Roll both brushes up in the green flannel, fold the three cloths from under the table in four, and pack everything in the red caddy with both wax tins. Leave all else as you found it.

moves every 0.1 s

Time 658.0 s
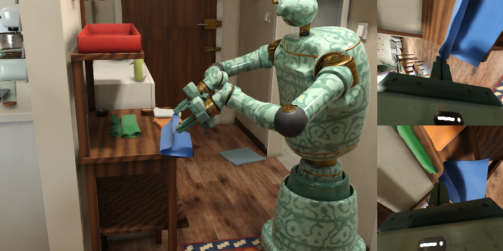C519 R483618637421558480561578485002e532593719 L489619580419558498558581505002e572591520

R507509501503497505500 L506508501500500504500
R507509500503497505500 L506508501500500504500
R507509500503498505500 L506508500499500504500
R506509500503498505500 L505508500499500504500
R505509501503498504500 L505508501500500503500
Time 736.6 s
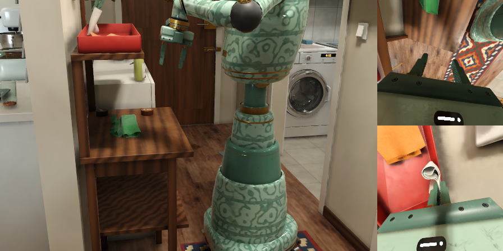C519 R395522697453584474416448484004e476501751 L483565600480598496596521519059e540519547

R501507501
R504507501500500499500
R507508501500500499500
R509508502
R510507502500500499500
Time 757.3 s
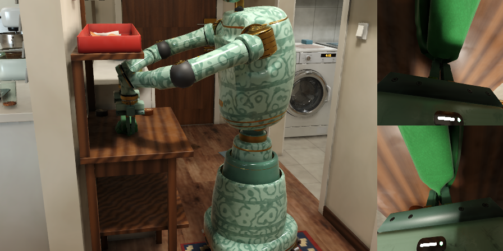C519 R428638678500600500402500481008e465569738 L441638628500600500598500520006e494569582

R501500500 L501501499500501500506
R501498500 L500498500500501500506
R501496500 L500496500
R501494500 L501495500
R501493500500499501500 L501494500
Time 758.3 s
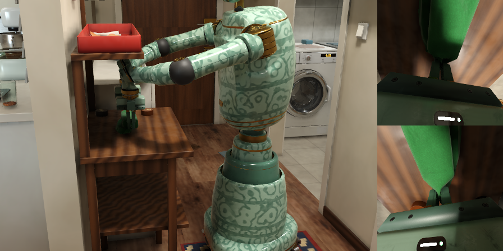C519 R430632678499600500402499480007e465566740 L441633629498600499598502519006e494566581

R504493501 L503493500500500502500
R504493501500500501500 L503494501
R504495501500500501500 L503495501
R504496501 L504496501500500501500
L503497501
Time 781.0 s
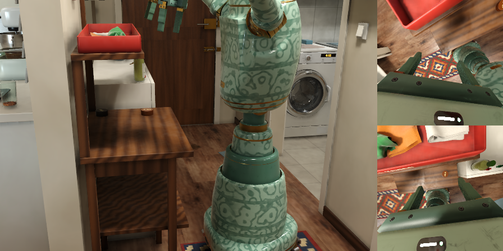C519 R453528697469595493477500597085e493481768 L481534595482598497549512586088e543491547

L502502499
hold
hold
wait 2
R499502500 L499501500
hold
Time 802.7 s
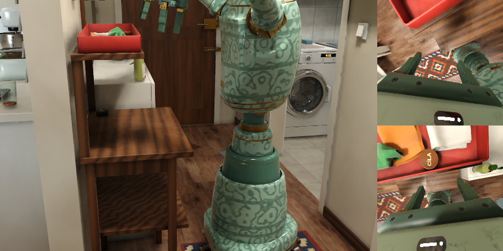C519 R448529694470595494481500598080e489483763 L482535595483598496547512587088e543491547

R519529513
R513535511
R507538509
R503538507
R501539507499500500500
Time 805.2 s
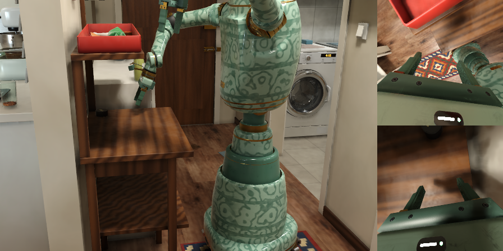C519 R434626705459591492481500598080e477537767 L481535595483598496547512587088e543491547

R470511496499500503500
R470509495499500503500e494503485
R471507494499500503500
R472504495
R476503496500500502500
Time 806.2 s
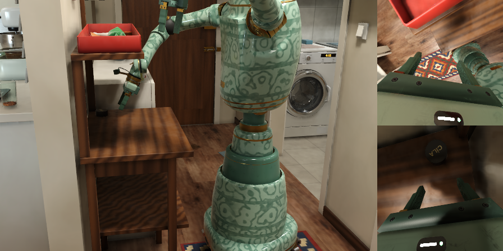C519 R416630702454589491481500598080e473541757 L482535595483598496547512587088e543491547

R479507498
R473509497499500501500
R473509497
R474509496
R474508495
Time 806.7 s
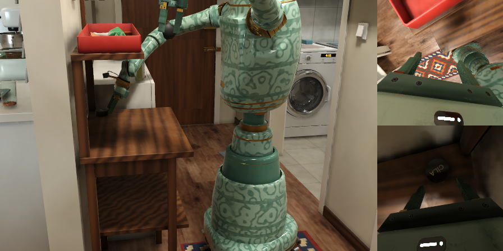C519 R402634701454588490481501598080e472546747 L482535595482598496547512587088e543491547

R474509495
R476509496
R485507497
hold
hold
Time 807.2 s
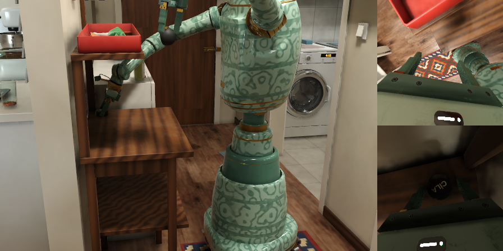C519 R394637700454588490481500598080e472552737 L481535595483598496547512587088e543491547

hold
R499501499500501500492
R497502499
R498502499501500499500
hold
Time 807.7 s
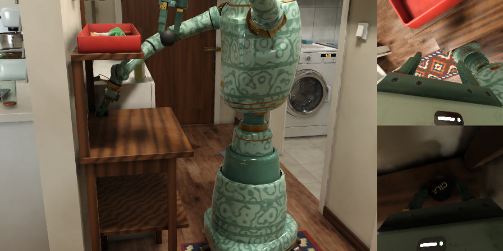C519 R393637699454589491481500598072e472552735 L481535595483598496547512587088e543491547

R500500500500500500500
hold
hold
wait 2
R500501500500500500472
hold
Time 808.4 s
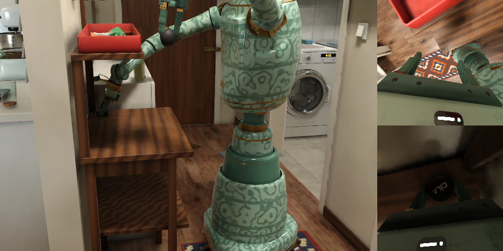C519 R393637699454588491481500598061e472552735 L481535595483598496547512587088e543491547

hold
hold
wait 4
R506496501e496488510
R513491502
R517489503
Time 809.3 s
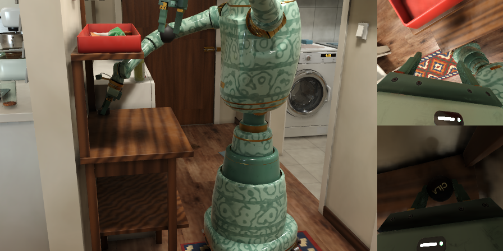C519 R396634700454588491481500598056e471549739 L481535595483598496547512587088e543491547

R520490502
R522493502
R524495502
R526495502
R528496502
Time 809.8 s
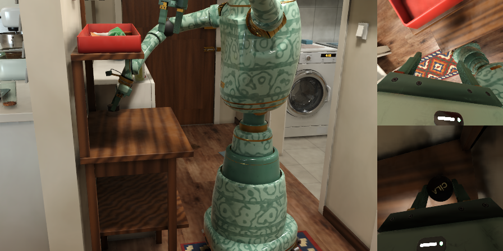C519 R408631700454588491481500598056e471542749 L481535595483598496547512587088e543491547

R530496502500499500500e503490518
R531495501
R533494501500499500500
R534492500500498500500
R536491499500498500500
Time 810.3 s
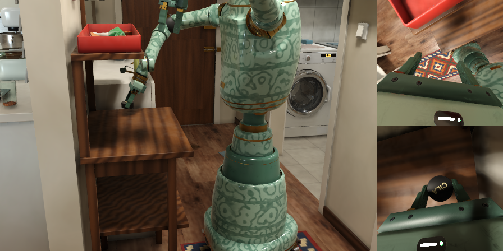C519 R423628701454588490479500598056e474539759 L481535595483598496547512587088e543491547

R538490499500497500500
R537489498500497500500e505492513
R534488496500497500500
R529486494501497499500
R524483492501497499500
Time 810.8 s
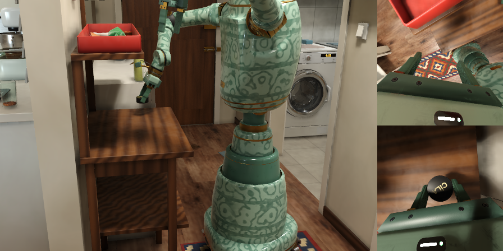C519 R441621699454588488474500597056e476536766 L482535595483598496547512587088e543491547

R519479490500497500500
R517475488500497500500
R516470486500496500500
R516466484500496500500e495475493
R515463483500496500500e495473491
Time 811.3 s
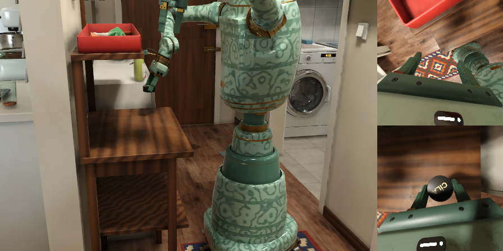C519 R451604691455588484468500595056e475528765 L482535595483598496547512587088e543491547

R513461483501496500500
R511459483501496499500
R509459483500496500500
R507460483500496500500
R505461484500496500500
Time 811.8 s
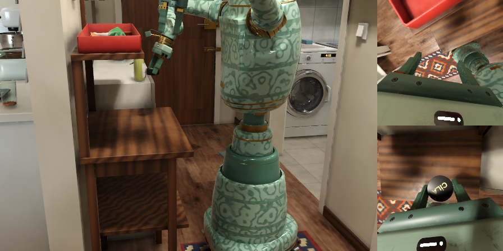C519 R456583682456588482461500592056e474514760 L481535595483598496547512587088e543491547

R503460485500496500500
R503459486500497500500
R502457487500497500500
R502457487500497500500
R502457488500497500500
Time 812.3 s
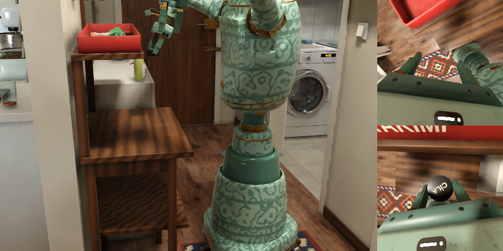C519 R457560675458588479456500590056e476499757 L481535595483598496547512587088e543491547

R502457488500497500500
R502459488500497500500
R501462487501497500500
R501465487500497500500
R501468487500496500500
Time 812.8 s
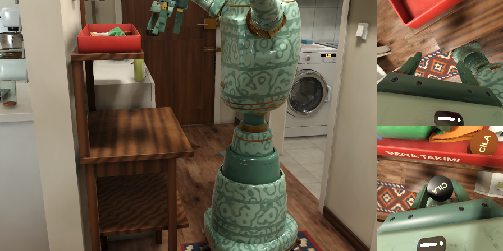C519 R458541669459588477451500587056e480488753 L481535595483598496547512587088e543491547

R499472487500497500500
R495474485500497500500
R486477482500497501500
R477479479500497501500
R472485479500497500500
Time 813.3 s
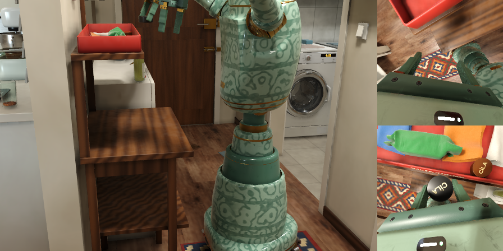C519 R451526659461589475446500584056e481484745 L482535595483598496547512587088e543491547

R471490479499497500500
R472495480
R473499481499499501500
R475501482
R475502483500499501500
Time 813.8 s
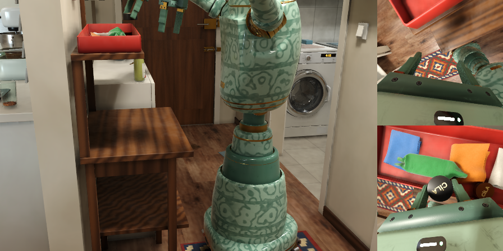C519 R438524650462589473443500582056e477487733 L481535595483598496547512587088e543491547

R476502483
R477503484
R478502485499499501500
R478503485
R479503486
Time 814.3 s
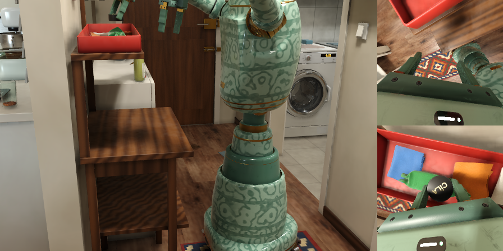C519 R426525642462588473442500581056e475492721 L481535595483598496547512587088e543491547

R481503487
R482503488500499501500
R484503489
R490502493
hold
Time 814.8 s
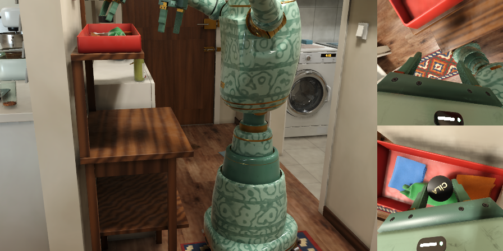C519 R417526636462588473441500581056e476496710 L481535595483598496547512587088e543491547

hold
hold
hold
R491502496
R483505491
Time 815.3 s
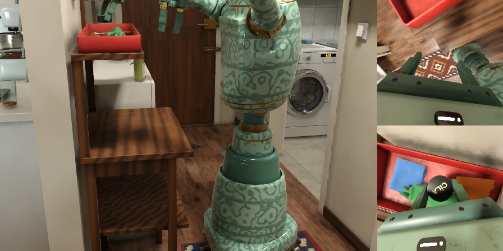C519 R415526635462588473441500581056e476497708 L482535595483598496547512587088e543491547

R482508489500500499500
R486510491
R490512494
R492515496499501501500
R495518497
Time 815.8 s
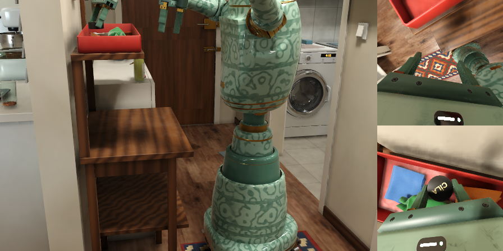C519 R408531632462589472441500581056e480503695 L482535595483598496547512587088e543491547

R497520498
R499514499
R500506500
hold
hold
hold
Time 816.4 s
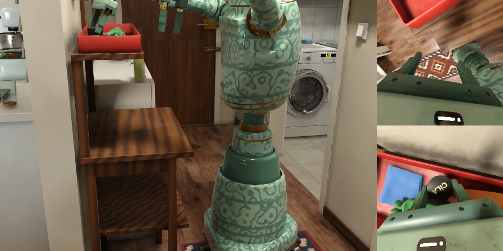C519 R407537631462588472442500581056e478506696 L481535595483598496547512587088e543491547

R501502501
R501504501
R501505501
R501506500
R501506500
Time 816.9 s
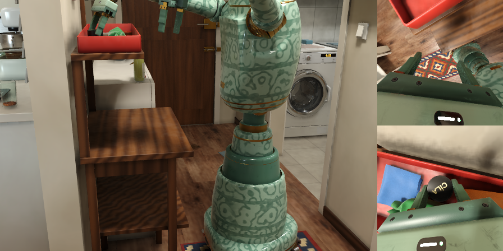C519 R407539631462588472442500581056e477506697 L481535595483598496547512587088e543491547

R501506500
R501506500500499500500
R501506500
R501506501
R501507501
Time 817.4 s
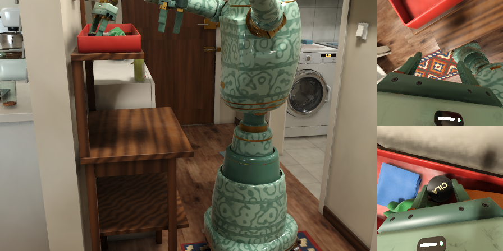C519 R408542631462588472441500581056e476508698 L481535595483598496547512587088e543491547

R501507501
R500507500
R501506500
R501506500e500498502
R501506501
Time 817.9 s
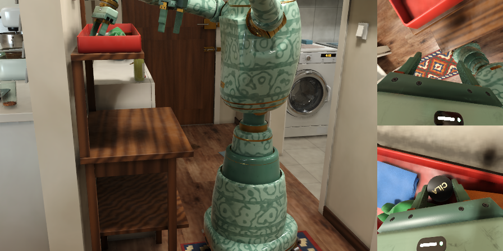C519 R407545631462588472441500581056e475509700 L481535595483598496547512587088e543491547

R501505500
R501501500
hold
hold
hold
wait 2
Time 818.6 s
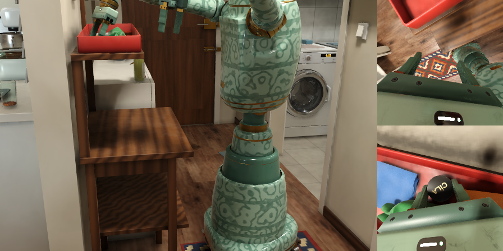C519 R407545631462588472441500581056e476508700 L481535595483598496547512587088e543491547

R501501501500500500512
hold
hold
R500500500
hold
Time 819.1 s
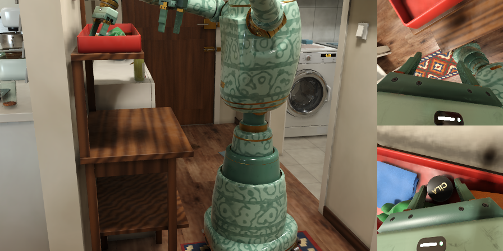C519 R407545631462588472441500581068e475508700 L481535595483598496547512587088e543491547

hold
hold
hold
R502493501
R504484502501500501500
R506477503
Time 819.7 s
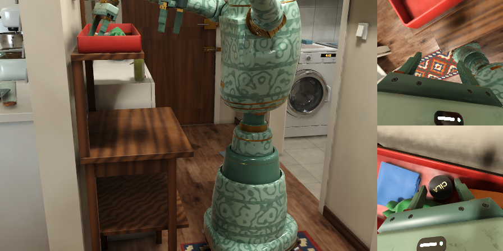C519 R408542631462588472441500581068e476507700 L481535595483598496547512587088e543491547

R508475504500500500508
R510472507
R513471510500500500507
R516473513501502499500
R519476515502504498507
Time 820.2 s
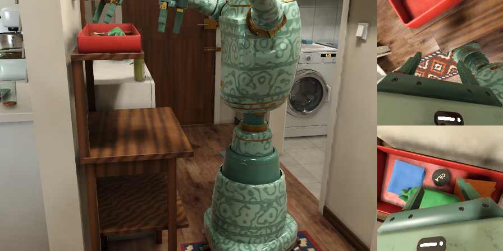C519 R415526636462589474443500582091e476498706 L481535595483598496547512587088e543491547

R521479516502506497500
R521482518503507496505
R521485520503507496500e506479515
R521488520503507496504
R519492518502507496500
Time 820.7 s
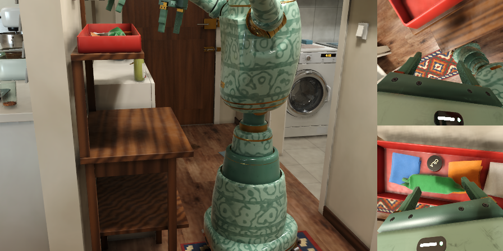C519 R425517645465592482453499588100e478488714 L482535595483598496547512587088e543491547

R516495515502505497500
R510498509501503498500
R504500504
hold
hold
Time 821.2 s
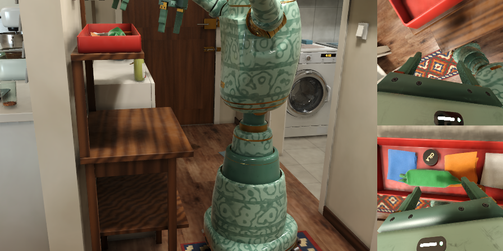C519 R429516648466593484456499590100e479486718 L481535595483598496547512587088e543491547

R507501507500501499500
R514501515501503498503
R520501522501504497500
R522502524501505497500
R524503526502505496500
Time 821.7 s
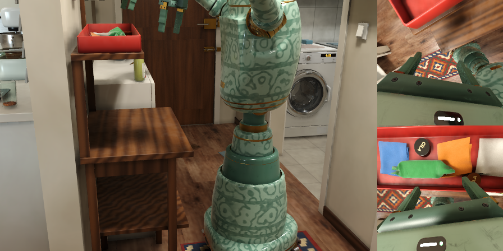C519 R436516655468594486461500592103e480483727 L481535595483598496547512587088e543491547

R525504528502506496500
R526505531502507496500
R526505532502507495500
R526507533502506495503
R525510532501505495500
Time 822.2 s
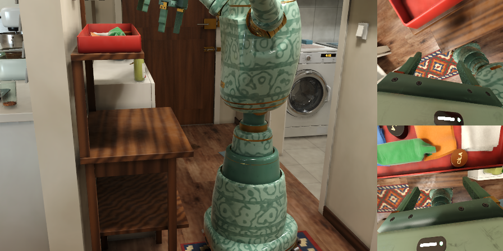C519 R450519672474596493472500596106e484478742 L481535595483598496547512587088e543491547

R523512531501504495500
R521515531502504495500
R519517529502504495500
R517517526501504495500
R513515522501504496500
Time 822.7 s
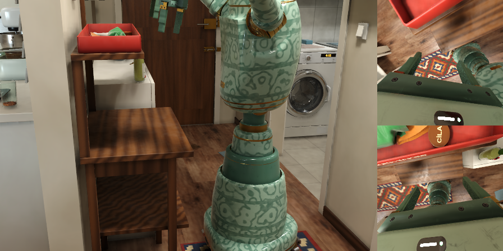C519 R460527687482598495479501598106e488479757 L482535595483598496547512587088e543491547

R511513518501503497500
R507509511
hold
hold
hold
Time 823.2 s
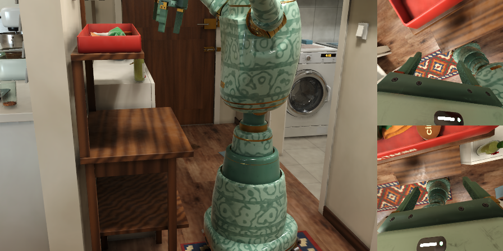C519 R462530690483599496481500598106e489481762 L481535595483598496547512587088e543491547

hold
hold
hold
hold
hold
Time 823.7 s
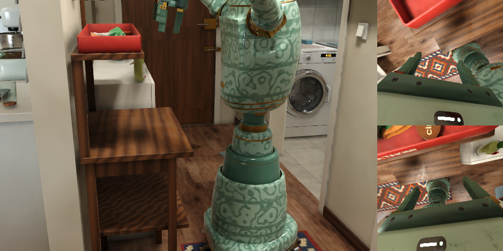C519 R462530690484599497481500598106e489481761 L481535595483598496547512587088e543491547

hold
hold
hold
hold
hold
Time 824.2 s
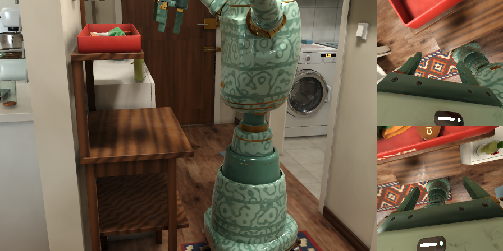C519 R462530690484599497481500598106e489481761 L481535595483598496547512587088e543491547

done
